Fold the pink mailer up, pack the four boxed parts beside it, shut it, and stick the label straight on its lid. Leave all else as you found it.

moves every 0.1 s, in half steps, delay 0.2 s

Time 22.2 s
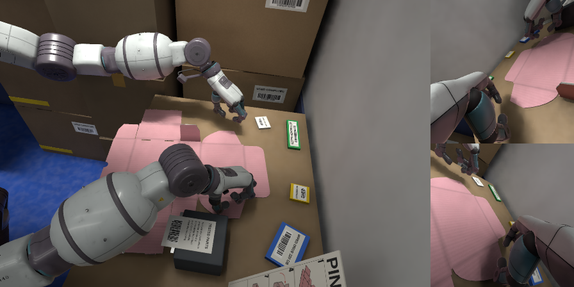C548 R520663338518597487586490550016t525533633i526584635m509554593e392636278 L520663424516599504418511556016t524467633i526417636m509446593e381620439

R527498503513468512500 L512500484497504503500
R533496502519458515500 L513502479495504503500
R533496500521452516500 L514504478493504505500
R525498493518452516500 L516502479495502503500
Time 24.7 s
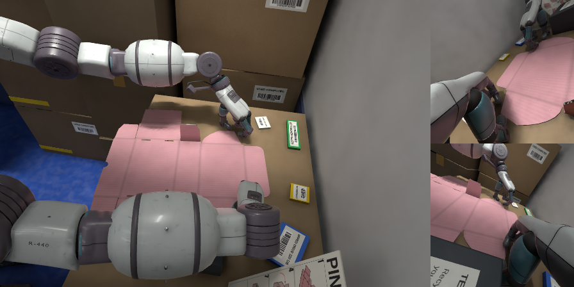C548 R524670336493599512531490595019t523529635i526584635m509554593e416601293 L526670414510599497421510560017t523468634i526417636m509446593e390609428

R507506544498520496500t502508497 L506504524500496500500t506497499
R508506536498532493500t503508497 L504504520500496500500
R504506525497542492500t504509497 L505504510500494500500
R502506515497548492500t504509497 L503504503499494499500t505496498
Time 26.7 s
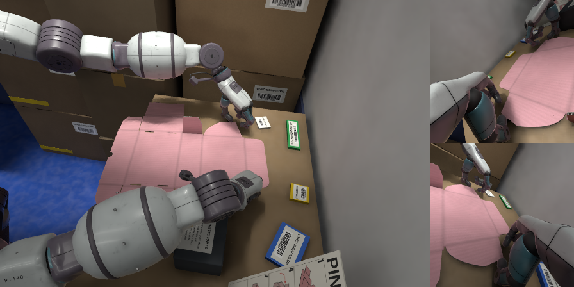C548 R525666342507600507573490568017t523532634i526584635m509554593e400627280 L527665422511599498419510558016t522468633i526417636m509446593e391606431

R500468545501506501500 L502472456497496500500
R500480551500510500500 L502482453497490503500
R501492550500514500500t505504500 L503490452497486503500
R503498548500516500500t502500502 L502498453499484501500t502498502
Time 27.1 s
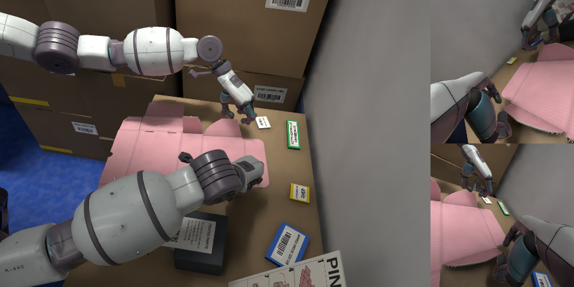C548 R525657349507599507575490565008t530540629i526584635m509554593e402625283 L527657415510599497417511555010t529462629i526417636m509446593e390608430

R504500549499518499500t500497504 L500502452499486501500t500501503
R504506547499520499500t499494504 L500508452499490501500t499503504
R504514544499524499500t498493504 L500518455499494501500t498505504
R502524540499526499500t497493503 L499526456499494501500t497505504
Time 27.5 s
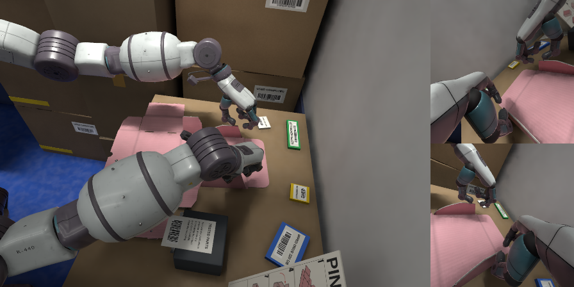C548 R526656358508599506582490556009t532539631i526584635m509554593e402626289 L527656405509599496412510547009t530461631i526417636m509446593e388613427

R501532535499524499500t496494503 L499534462t496506504
R499540528499520499500t495494503 L498540472t496507503
R500542521499514499500t494496501 L499542480499498499500t497505502
R499538513499508499500 L498540485t498504500
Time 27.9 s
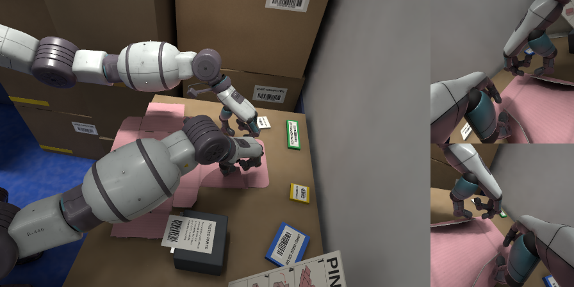C548 R526662365508600505591490541016t527532634i526584635m509554593e401628296 L527661398509600496411510545015t526466635i526417636m509446593e388616423

R499534507t497499500 L500536492t498502500
R500528503t498500500 L501526496
R500516500501500499500 L500512503t499501500
R501482493 L501464514
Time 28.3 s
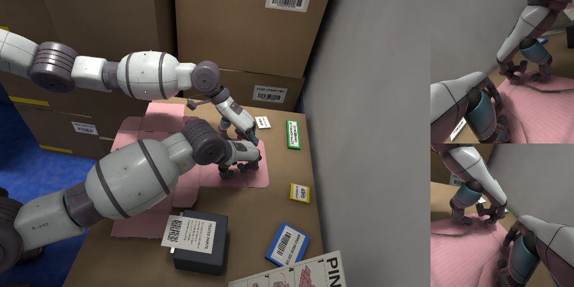C548 R526668367509600504592490538017t523531634i526584635m509554593e399630299 L526668395509599495411510544017t523469634i526417636m509446593e387618421

R502448486 L502414528500502500500t500501500
R502420480500498500500t501500500 L490384544501506499500e499478552
R497418473500494500500 L466394553500508500500t501499499
R490428467499490501500t502501500 L432434543500500500500t501498499
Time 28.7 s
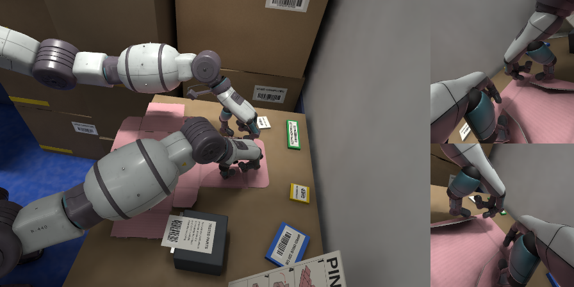C548 R526659365509599504592490538017t522531634i526584635m509554593e400628296 L526654400510599496412511546017t523469634i526417636m509446593e387615427

R483442468500486503500t501501500 L404474527499492501500
R465454474499482504500 L383498516500486503500
R442462483496480507500i500501500 L375496514500484503500
R426472493495478509500t500496500i499504500 L367496510500482503500
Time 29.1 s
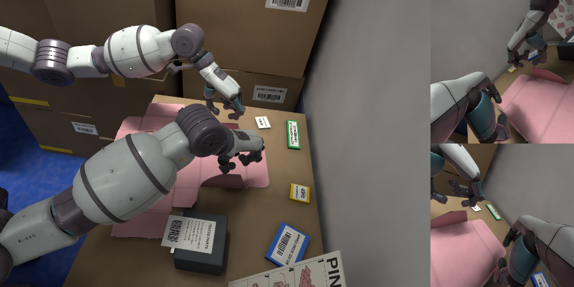C548 R522646359508600504588491547016t524532634i526584635m509554593e401627288 L508645407511599496410511541016t524467633i526417636m509446593e373628440

R421478499495476509500t500492500i499508500e488508462 L367498510497482503500
R421484501495476509500t499490503i498510503e490508467 L367504504499478504500
R421488507495476512500t498490509i498507507e490508475 L370510499500472503500
R423494520496476510500t496490514i497510514e489510485 L368514492500466503500
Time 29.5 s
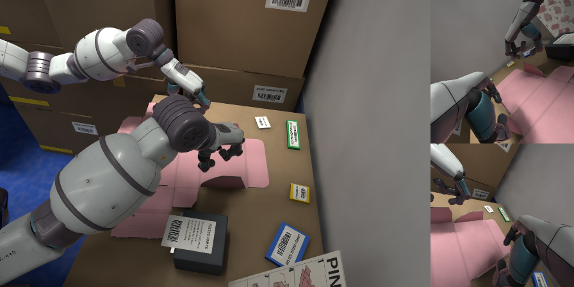C548 R506641358504600501579496561027t524525635i524592636m509554593e398629280 L480644409511599497405512528016t524467633i526417636m509446593e352644449

R427496534499478507500t498491514i498506514 L368516489500464503500
R430502545499478504500t501493510i499508510 L368518486500462503500
R436510553499480504500t503497504 L369520485501462501500
R446524557500482503500t502499501i500503501 L381528482504464487500
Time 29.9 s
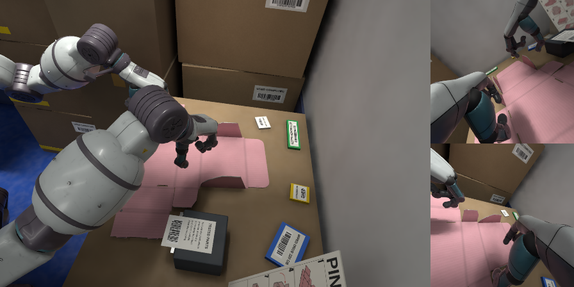C548 R490640364500600499568501573046t521512652i521603653m509554593e395632278 L452647407512599499401512502016t524467633i526417636m509446593e331657449

R453540555500486503500t499498500 L398538479508468470500
R466558544500490503500 L417546476512472457500
R481570534 L433544475511476451500
R491566522 L451538477512484457500
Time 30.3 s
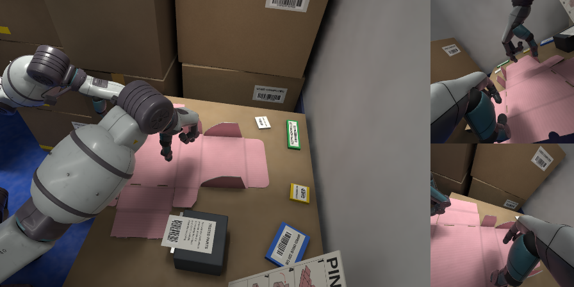C548 R480648375499600499560502580050t522510653i521606654m509554593e392637282 L431654404531595507407532480016t524467633i526417636m509446593e302668443

R497554516 L465530482509488465500
R500530508 L480520490506492478500
R500514503
L499504499503500497500
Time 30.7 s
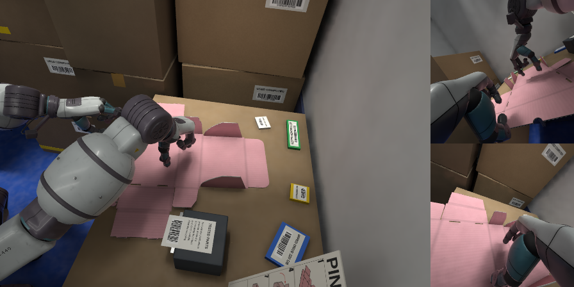C548 R479659378498600499560502580050t521510653i521606654m509554593e389641284 L424659401552584517421555474015t524467633i526417636m509446593e279671434

hold
hold
hold
hold
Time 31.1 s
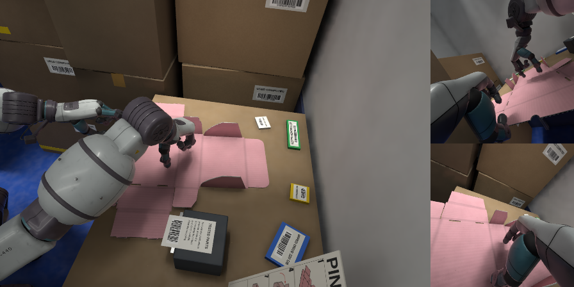C548 R479659378498600499560502580050t521510653i521606654m509554593e389641284 L424659401553583517421556475015t524467633i526417636m509446593e278671434

hold
L500498500
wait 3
R501520499 L500516500e496500504
R503538497500498500500 L500536497e489500501
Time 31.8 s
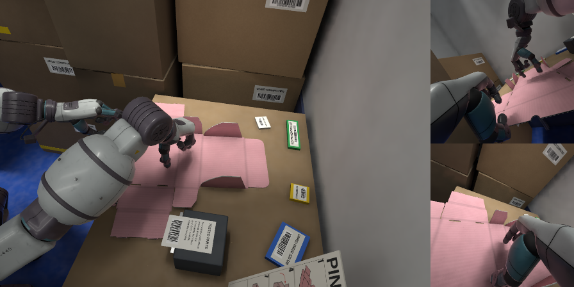C548 R479659378498600499560502580050t521510653i521606654m509554593e389641284 L424659401553583517421556475015t524467633i526417636m509446593e278671434

R500548497 L501560496500498500500e478502491
R501536499 L505568494
R499526499 L517550496
R499526499 L531520498
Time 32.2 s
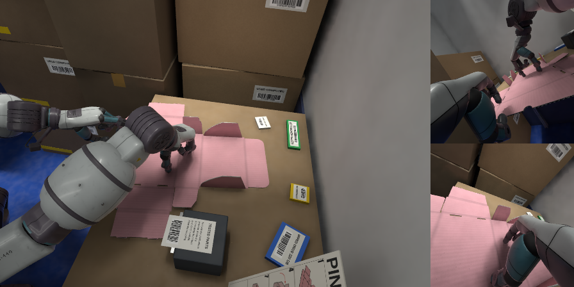C548 R479665378499600500559500581050t521510653i521605654m509554593e387643284 L424670400553583518421556474015t524467633i526417636m509446593e274672433

L533494500
R501524499495500503500i501501501 L521480500497500503500
L514466502495500512500
L517460502493500523500e567498509
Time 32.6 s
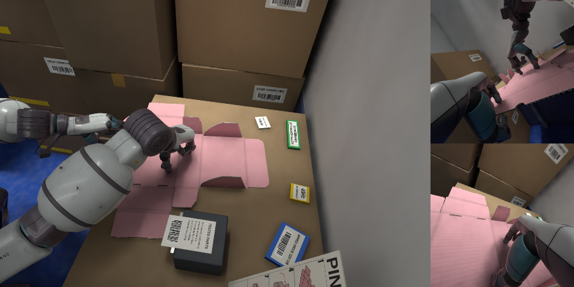C548 R479665378500600501559499581050t522509653i521605654m509554593e386643283 L429670399553583518421556474016t524468633i526417636m509446593e279672431

Rt499501501 L526458501490500532500t500499500e595496505
L534458501489500533500e609496495
L541458499492500527500t500498500
L548460497494502519500
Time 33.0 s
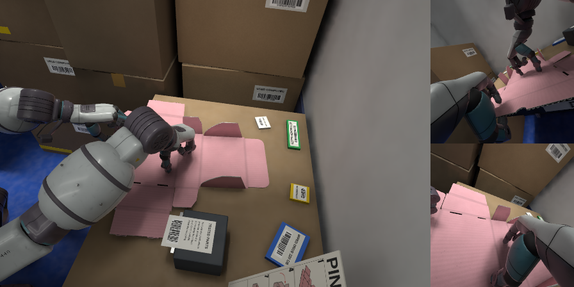C548 R479665378499600499559502581050t521510653i521605655m509554593e387642284 L433662400536592512413539470017t524469634i526417636m509446593e296672432

L558468498495500514500t501497499
Ri500502500 L564476498496500513500t501496498
L569488498496500513500e588478498
L569502498495500512500t502495498e585468525
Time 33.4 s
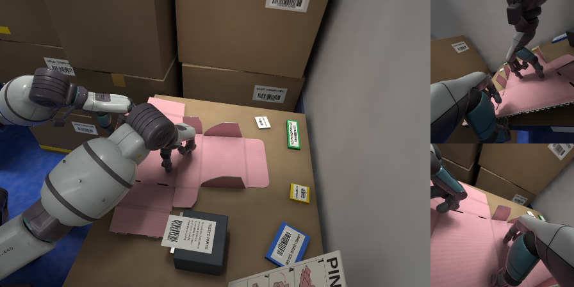C548 R479665378498600497559504581050t521510653i521606655m509554593e388641285 L442656399526596509409528470018t523470634i526417636m509446593e314670428

Ri501501500 L565514499495498512500t504493497e571470523
Rt501502500i501497500 L561524498496498510500t507491495m500501499
Rt502506500i502491501m500500497 L554528494496498507500t510489493
R496526499t504510499i503485500m500499496 L537522498496498504500t511487492m500502498
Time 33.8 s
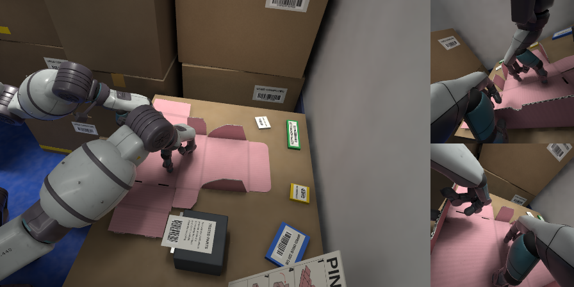C548 R479665378499600499559502581049t518512653i519610654m509554593e387642284 L453658399517598507406518470023t517474637i526417636m508444594e328664432

Rt501496500i502495501m500500501 L497488519495500506500t507490495
Rt501492500i502497501 L460448539495504509500t503494496
Rt501490500 L439424547497510506500t500497498
R496522499t501490499i502499500 L432426543500516503500t499500500
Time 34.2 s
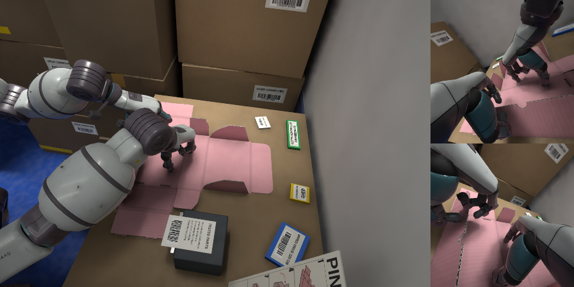C548 R480665378500600500559500581047t521513653i520608655m509554592e386643283 L453655402512599503405512471010t528462629i526417636m508446592e331663433

R496504499t501494500i503499500 L422454548500518503500t497505504
R491484498496502504500t500496500 L414484557500520503500t497506505e426498573
R468470493496516504500t499501500 L406502563500520503500t497505504e404496577
R440466486496534502500t500504500i499500500 L404510562499520501500e393494571
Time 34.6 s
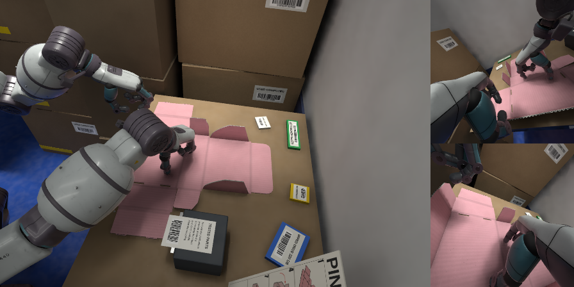C548 R479665377499600500560500580057t522503653i523608655m509554593e386643283 L437645412511599502402511483013t526465631i526417636m508446592e321662446

R418480480497544500500t500504500 L419538551499514504500e394498553
R415492478499548501500 L443566540498508509500
R431500481499540501500 L470572524499502510500
R450502487499530501500 L491562510500498508500
